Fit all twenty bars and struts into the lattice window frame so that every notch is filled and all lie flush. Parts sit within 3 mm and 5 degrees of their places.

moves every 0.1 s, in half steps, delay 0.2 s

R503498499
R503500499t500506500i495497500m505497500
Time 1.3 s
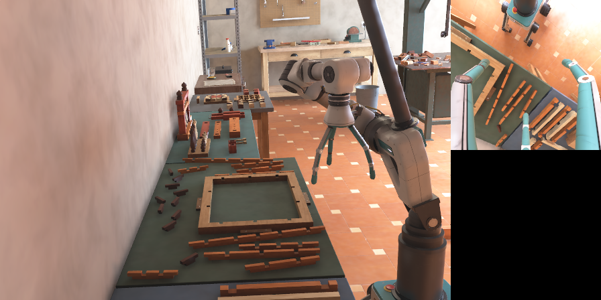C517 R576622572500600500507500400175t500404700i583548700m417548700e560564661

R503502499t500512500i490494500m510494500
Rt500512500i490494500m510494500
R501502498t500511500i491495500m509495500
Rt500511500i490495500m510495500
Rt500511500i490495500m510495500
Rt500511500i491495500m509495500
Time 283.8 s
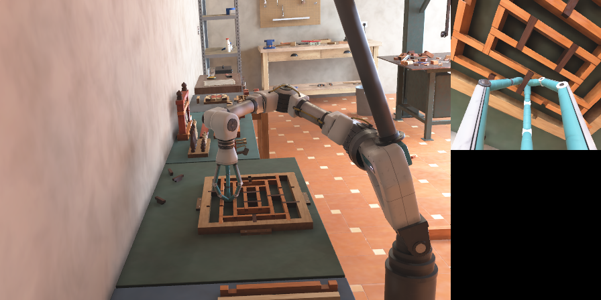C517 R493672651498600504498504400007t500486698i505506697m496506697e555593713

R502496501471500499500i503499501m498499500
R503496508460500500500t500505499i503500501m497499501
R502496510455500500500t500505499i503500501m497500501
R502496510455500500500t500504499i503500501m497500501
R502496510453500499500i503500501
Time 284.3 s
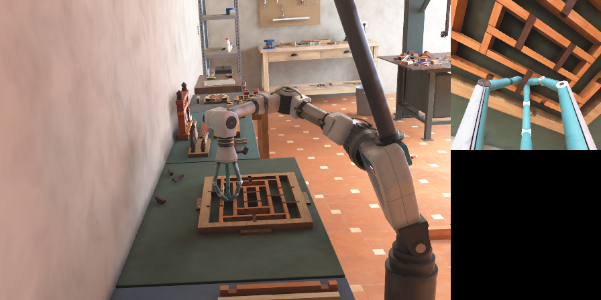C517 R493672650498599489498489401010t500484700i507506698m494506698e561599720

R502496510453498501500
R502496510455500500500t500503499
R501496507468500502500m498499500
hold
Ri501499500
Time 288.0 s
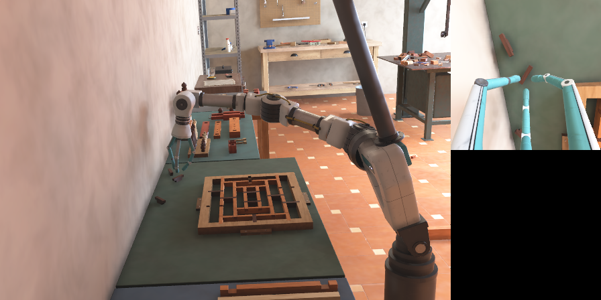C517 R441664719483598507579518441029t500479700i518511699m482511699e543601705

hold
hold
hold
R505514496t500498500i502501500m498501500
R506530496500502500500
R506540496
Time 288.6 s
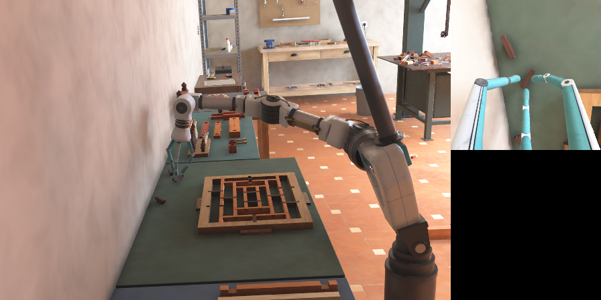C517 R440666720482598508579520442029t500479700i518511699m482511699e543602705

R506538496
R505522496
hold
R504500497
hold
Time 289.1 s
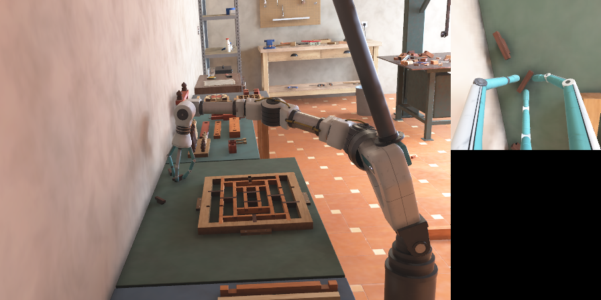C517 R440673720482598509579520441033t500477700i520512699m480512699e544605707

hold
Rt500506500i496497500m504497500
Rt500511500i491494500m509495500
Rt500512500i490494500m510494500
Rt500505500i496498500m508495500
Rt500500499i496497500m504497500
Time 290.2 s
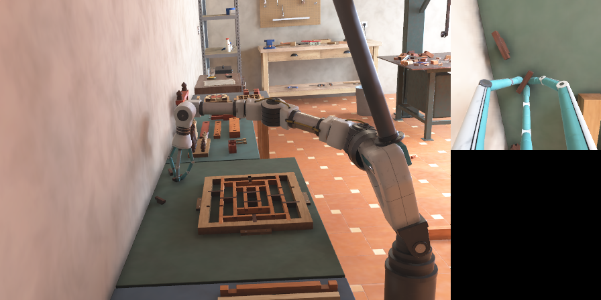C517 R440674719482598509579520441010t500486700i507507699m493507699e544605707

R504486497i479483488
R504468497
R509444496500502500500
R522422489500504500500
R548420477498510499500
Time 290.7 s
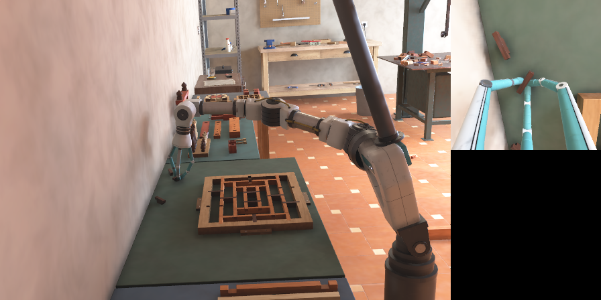C517 R440671719482598509579520441006t500488699i504507697m496507697e544603706

R583436461496520498500
R611460449495526497500e582472564
R627480441493530496500
R633492438493532496500
R634498436493532496500
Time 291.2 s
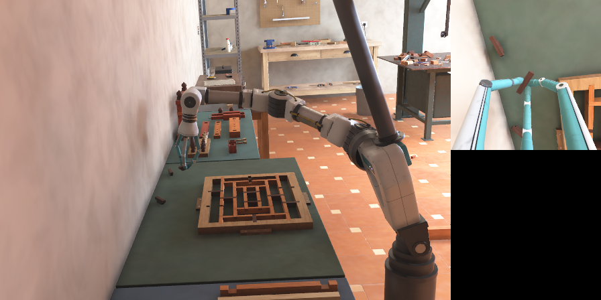C517 R454659713483598509571518432006t500488699i504507697m496507697e558596716

R634498436493532496500
R632496435491532495500
R632496435491532495500
R632498435494532495500e566522534
R634498436494532495500e564518528
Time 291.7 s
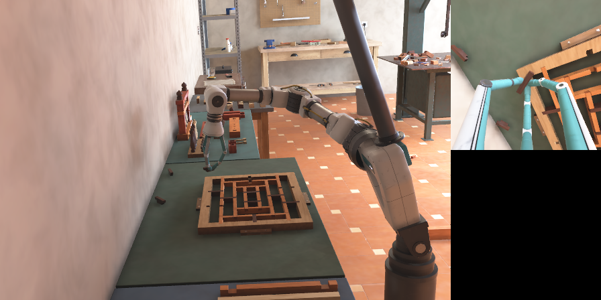C517 R481658701486599507554514417006t500488699i504507697m496507697e576599728

R634498436494534495500
R634498436494534495500
R631500437494534495500
R631498437494532495500
R631498437494532495500
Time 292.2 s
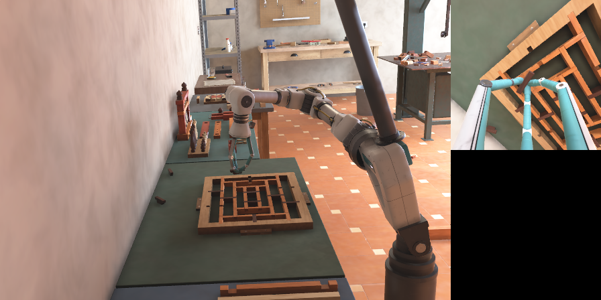C517 R506659689489599507535510407006t500488699i504507697m496507697e587602733

R631498437496532495500m522483488
R628498438496532494500
R619504444496528494500
R603514452496526494500
R580524462497520496500
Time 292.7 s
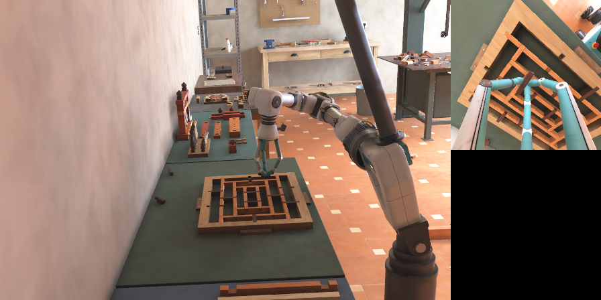C517 R536659675493600505511506401006t500488699i504507697m496507697e597609736

R551530474
R529526483499506497500
R513516491
hold
hold
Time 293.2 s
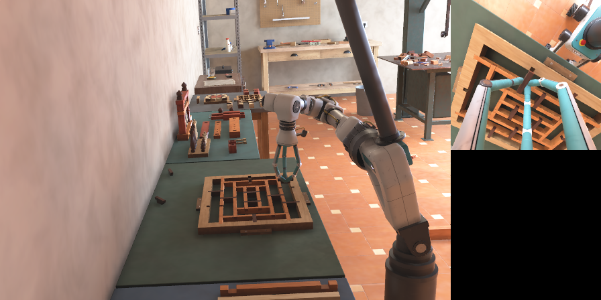C517 R549664669495600505500505400006t500488699i504507697m496507697e600612737

R501498498
R501498498
hold
hold
hold
R499498497
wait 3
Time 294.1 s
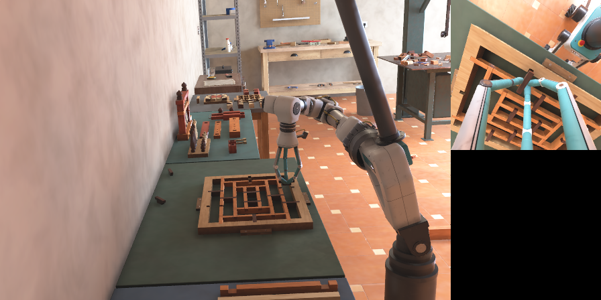C517 R549665669496600505500505400006t500488699i504507697m496507697e600612737

hold
R500506496500500491500
R498514495499498484500
R496516494499498484500
R498514495
R499506497
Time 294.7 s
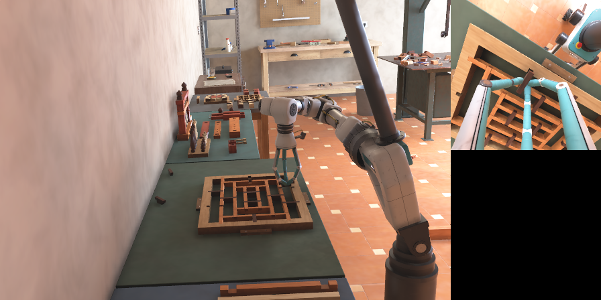C517 R549666668502600504500504400006t500488699i504507697m496507697e598611737

R499504497
R498504499
R501508498
R504510497m521483488
R505510498501500503500
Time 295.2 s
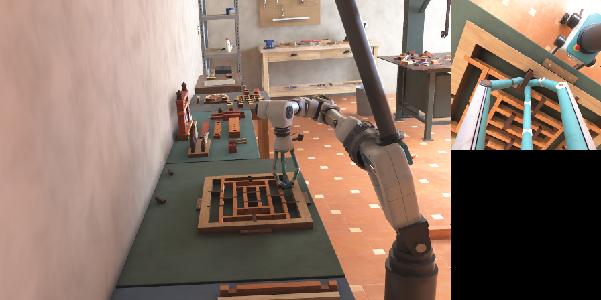C517 R548669668504600504501504400006t500488699i504507697m496507697e596611736

hold
R504502502
R503500504
hold
R502500501501496503500
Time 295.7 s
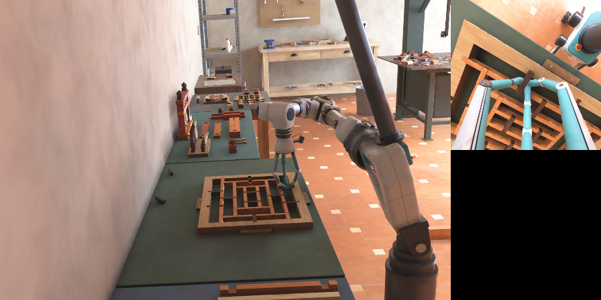C517 R549670669503600504501504400006t500488699i504507697m496507697e597612737

R500500500499494506500
R501502498499498506500
R500500496500504504500
R500500496501508503500
R501500494501508503500
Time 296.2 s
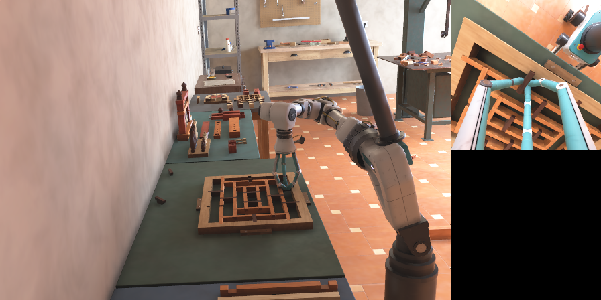C517 R549671669500600504502504400006t500488699i504508697m496507697e599613737

R503500495500506504500
R504502497501502507500
R505504498501498507500
R505504498501494507500
hold
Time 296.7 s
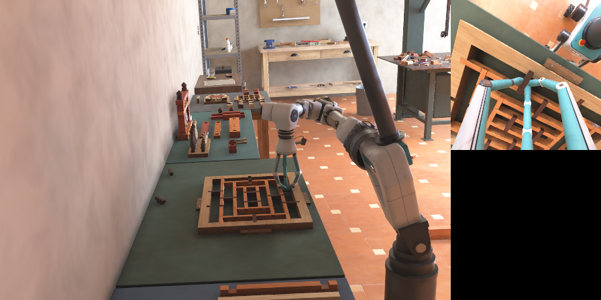C517 R549671668498600504498504400006t500488699i504507697m496507697e599613737

R503500499
hold
hold
hold
Rt500510496i493493496m507493496
Rt500499500i500500501m501500500
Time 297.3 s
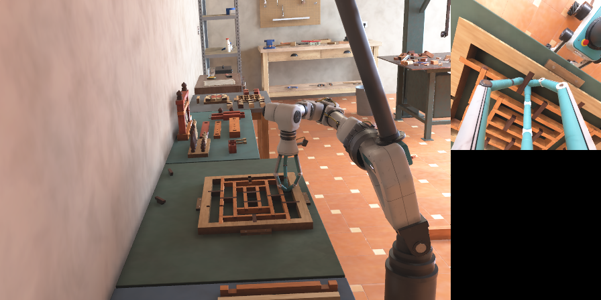C517 R549672669495600505501505400006t500488699i504507697m496507697e601614737

R502498496t500501500i499500500
R502498492t500499501i505497502m496497502
R502498492492500498500m496497501
R502496496479500498500t500501500
R500496504465500498500i504499501
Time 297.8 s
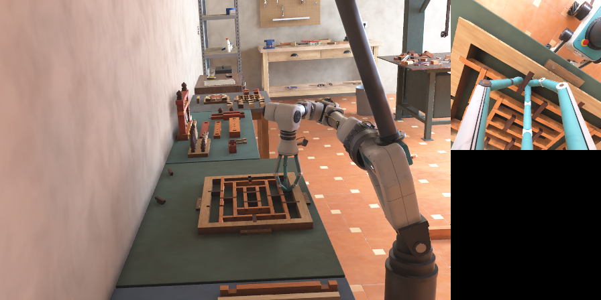C517 R549672668495600504500504400009t500485700i505507698m495507698e601614737

R500496509456500498500t500503499i504500501m496501501
R501496512454498497500m497500501e590568499
R501496512454498497500e583566495
R499496511454498497500i501499500m498499500e573562493
R499496511454500497500
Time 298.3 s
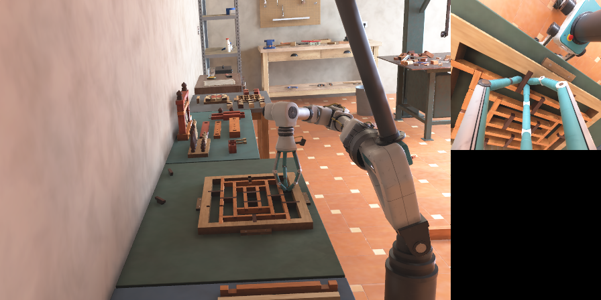C517 R549671668498598479501479402011t500484700i508506699m493506699e617626738

R500496509463500497500
hold
R502498501491500500500
hold
hold
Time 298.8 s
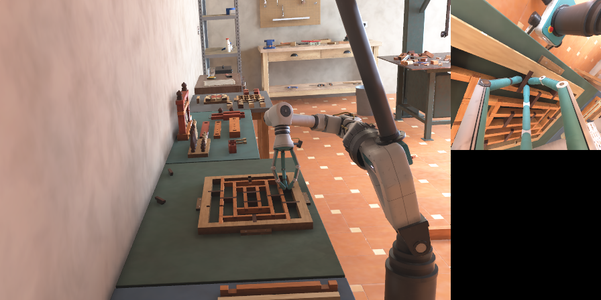C517 R549671669500589455500455411014t500483700i509507699m491507699e626633737

hold
R501494498t500502500i500499500m500499500
R503492499t500499500i500499500m500499500
R502492501i501500500m499500500
R502490501t500498500i502501500m498501500
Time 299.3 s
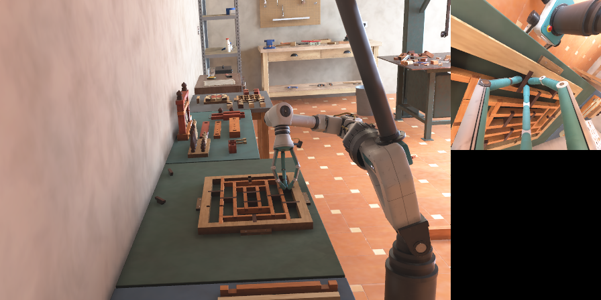C517 R549670669500589454501454411014t500483700i509507699m491507699e626633737

R502476501t500498500i503502500m497502500
R499458497500498500500t500494500i508504500m493504500
R482444495502492505500t500497499m493503500
R462442494503482513500i506502500
R443456493506472519500
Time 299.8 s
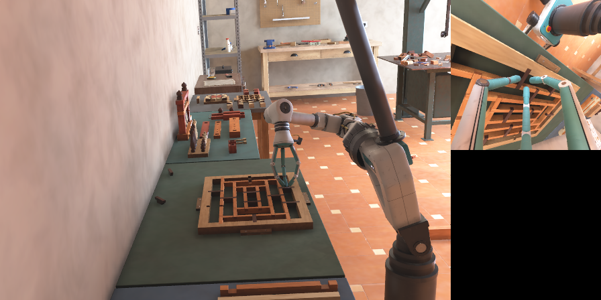C517 R549666669500589454501454411025t500478700i514510699m486510699e625632737

R428472492508464524500t500501500
R420486493509460527500m499500500
R416494493509460527500
R416496493509460527500
R417496491511460528500
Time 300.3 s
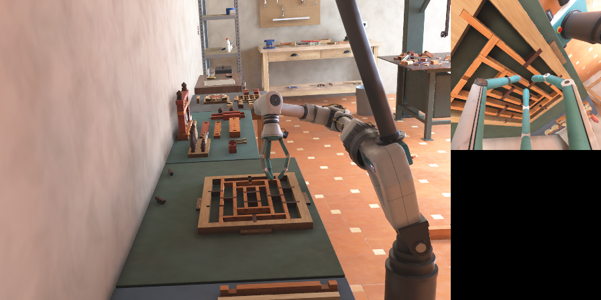C517 R533659668496591458530461413030t500479700i519511700m482511699e611621738

R415496490511458528500
R414496492511458526500
R414496492511458526500
R416496493511460526500
R417496491513458527500
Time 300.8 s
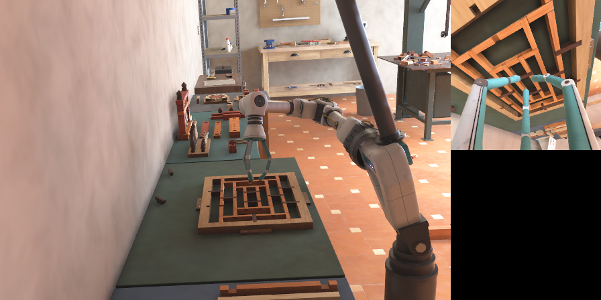C517 R515659667492592463561475425030t500479700i519511700m481511699e596613737

R416496493514458525500
R416498493515458523500e441462479
R416498493515458523500e444462478
R417496491515458523500
R417496491515458523500
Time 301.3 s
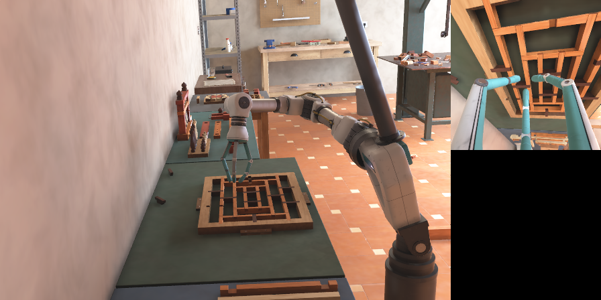C517 R496659667487594468584494446030t500479700i519511700m481511699e583605732

R414496492516458522500
R416496493516458522500
R416496493516458522500
R417498491516458522500e441484466
R417496491519458521500
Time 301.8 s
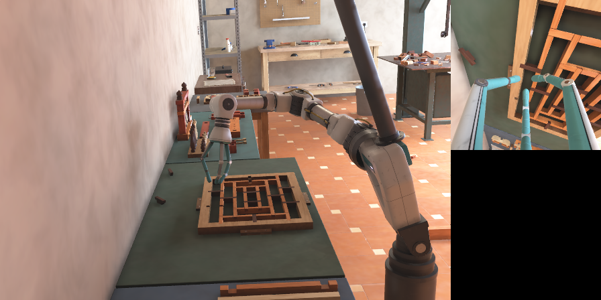C517 R478659666481595474596512475030t500479700i519511700m481511699e571601726

R417496491519458521500
R417498491520458519500
R414498492520458519500
R416496493520458519500
R416496493520456517500
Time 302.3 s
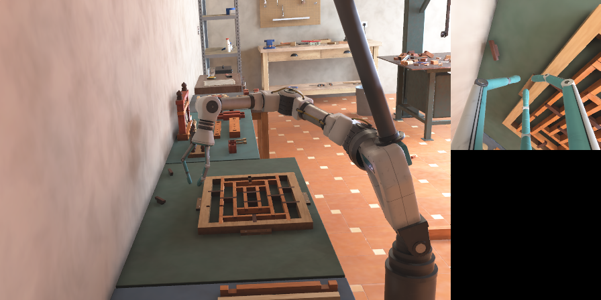C517 R461659665476595478597525504030t500479700i519511700m481511699e561598719

R417496491520456517500
R417498491520458517500
R417498491520458517500e443500444
R420502493521460515500e446504443
R429512493520464513500
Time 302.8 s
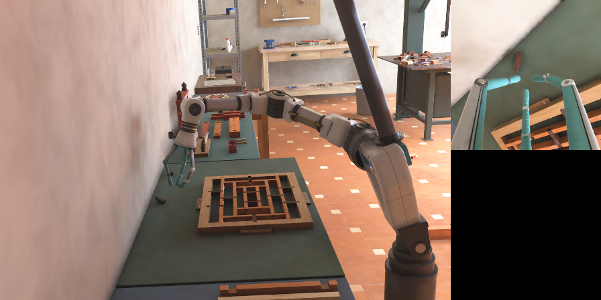C517 R441659664471594484585533540030t500479700i519511700m481511699e546597707

R440524494517470511500
R460532495512480508500
R477532497508488506500
R492524498
R498512499501498503500
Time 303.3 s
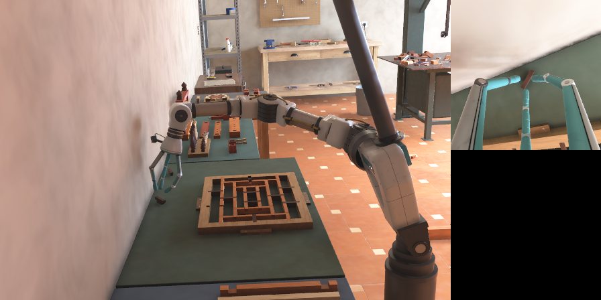C517 R429664663467594488573533560030t500479700i519511700m481511699e539600699

hold
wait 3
R504496497
hold
hold
R505512498t500498500i501500500m499501500
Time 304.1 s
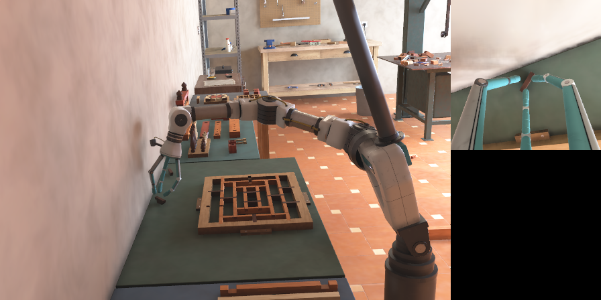C517 R429666663467593488572533561030t500479700i519511700m481511699e539601699

R507530499502498501500
R506540501
R504538500
R503522499
hold
hold
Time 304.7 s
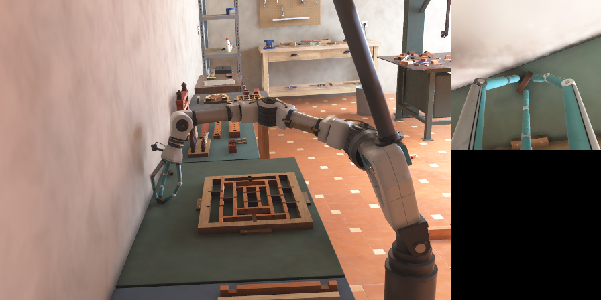C517 R429672664466593488571533562033t500477700i519511700m480512699e539603701

hold
Rt500503500i497499500m502499500
Rt500508500i493496500m506496500
Rt500512500i489494500m510494500
Rt500511500i495497500m510494500
Rt500501500i499499500m504498500
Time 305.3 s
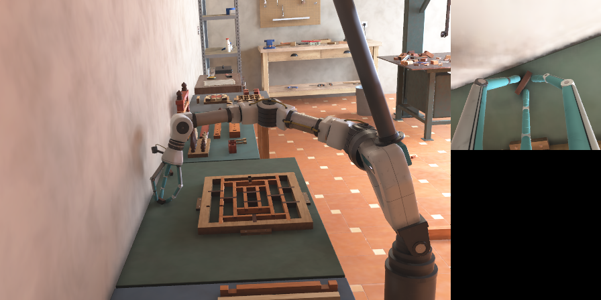C517 R429674664466593488571533562023t500482700i515509700m484509699e539604701

Rt500503499i498498499m501498500
Rt500511496i486491495m510492496
Rt500521492i476485489m520486490
Rt500526489i473482486m527482485
Rt500525490m523484487
